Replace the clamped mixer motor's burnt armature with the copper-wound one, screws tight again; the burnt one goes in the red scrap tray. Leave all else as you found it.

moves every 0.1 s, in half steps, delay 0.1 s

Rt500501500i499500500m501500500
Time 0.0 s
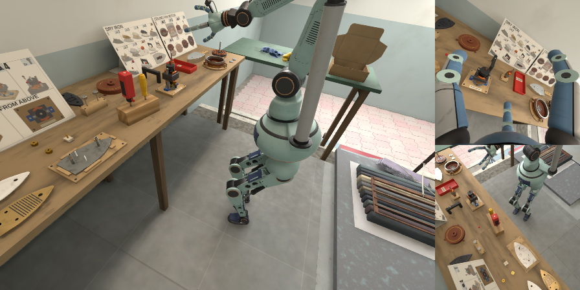C541 R478556527418535545546494589142t500418647i571541647m429541647e594493456

R496504496500498497500t500512500i490494500m510494500
R488508487499496493500
R474518472498492486500t500511499i491495499m509495499
R460532455496486476500t500507499i491495499m509495499
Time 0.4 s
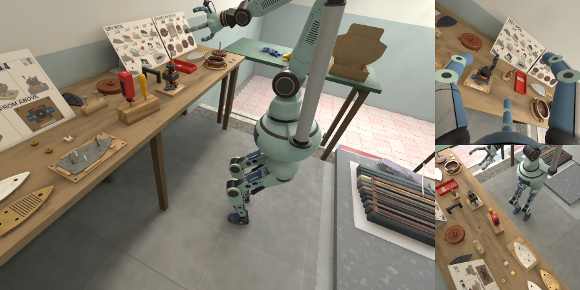C541 R476558524419540542542492590124t500430647i561535647m439535647e593493458

R454538439497482470500t500506500i490495500m510495500
R454540431497482467500t500505500i490494500m510494500
R457540420500480465500t500506500i489494500m511494500
R460540411502478462500t500507500i490494500m510494500
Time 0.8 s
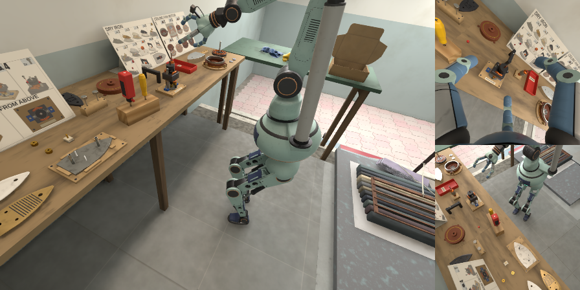C541 R467566511425558532529486595104t500437647i551530647m449530647e589492463

R466538406504478460500t500508500i490494500m510494500
R472534400508478459500t500508500i490494500m510494500
R480526403511478462500t500508500i490494500m510494500
R487518408511480465500t500509500i490494500m510494500
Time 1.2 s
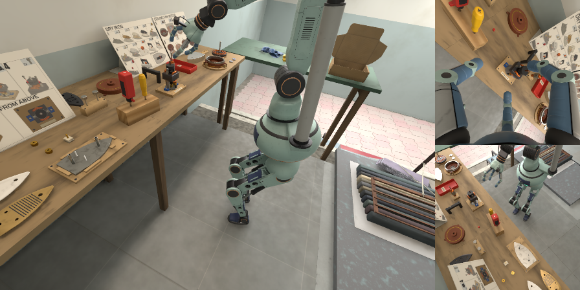C541 R461574491441576525508475596080t500446646i539523647m461523647e579492469

R493512429509484472500t500510500i490494500m510494500
R497506453508490482500t500512500i490494500m510494500
R499502476505494490500t500512500i489494500m511494500
R500500492t500512500i489494500m511494500
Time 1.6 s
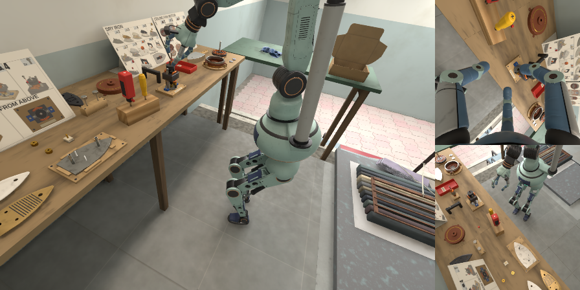C541 R460576477453584526493467594050t500460647i526515647m474515647e570493470

Rt500512500i489494500m511494500
Rt500512500i489494500m511494500
Rt500512500i490494500m510494500
Rt500512500i495497500m505497500
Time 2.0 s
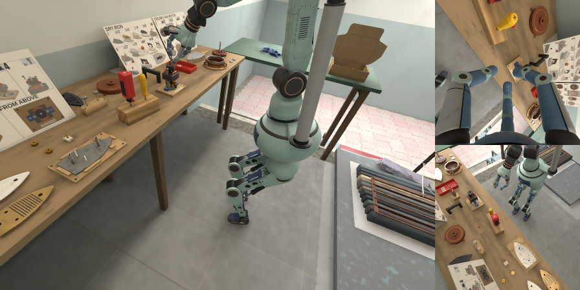C541 R460576477453585526493467594025t500473647i515509647m485509647e570493470

Rt500512500i496498499m504498499 B506497504
Rt500502499i495497498m505497498 B517491512
Rt500508495i486492492m514492492 B531483520
Rt500502499i498499499m502499499 B542477527
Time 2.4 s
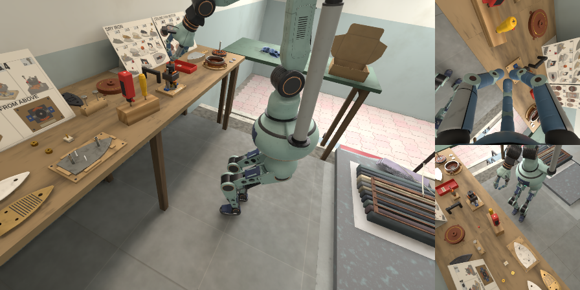C541 R454576477452584524490467594005t500484645i507504645m493504645e564493475

Rt500510497i492495495m508495495 B548475531
Rt500514494i483492488m517492488 B549475532
Rt500518490i478488482m522488482 B544477529
Rt500495503i504503503m496503503 B535482523
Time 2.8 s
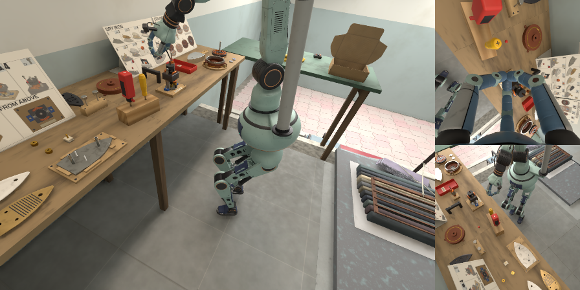C541 R436576479451585520482467593000t500491643i505502644m494502644e549493484

Rt500496502i501502501m499502501 B522489515
Ri501501501m499501501
Rt500499501i504503501m496503501
Rt500500501
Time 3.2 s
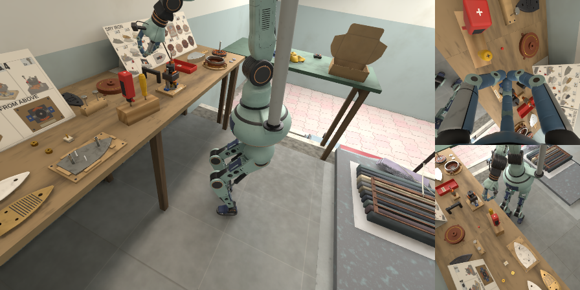C541 R428576479450585518478467592003t500488645i508504645m492504645e538493489

hold
Ri501501501m499501501
hold
hold
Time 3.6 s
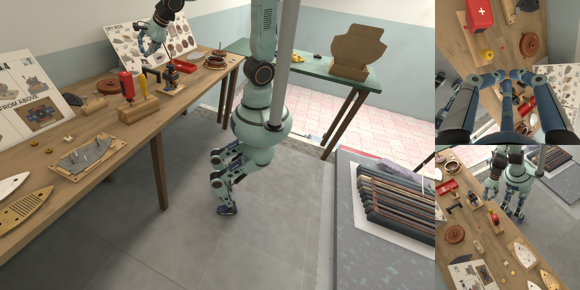C541 R428576479450585518478467592008t500488646i511506646m489506646e539493489

Ri499500500m501500500
hold
hold
R503506491503500498500t500504500i496498500m504498500
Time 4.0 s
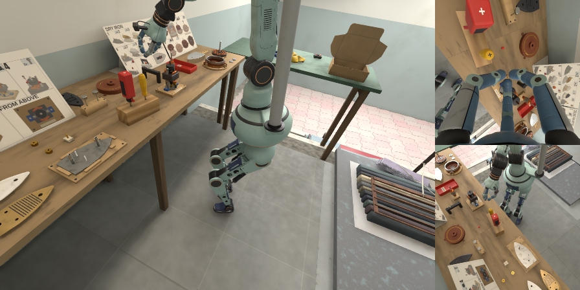C541 R428576479450585518478467592008t500488646i510506646m490506647e539493489

R508512477507498495500
R512526458512496492500t500504500i496497500m504497500
R516540438518496487500t500505500i495497500m505497500
R516550425524492488500t500501500i498499499m502499499
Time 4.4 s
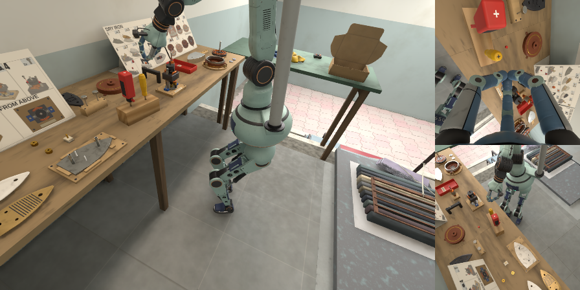C541 R431580472453585523475462589001t500491647i507504647m493504647e536494488

R515558419526490492500t500504498i494497497m506497497
R511564417527488496500t500505497i493496496m507496496
R505568419527484501500t500505498
R499570425525482505500
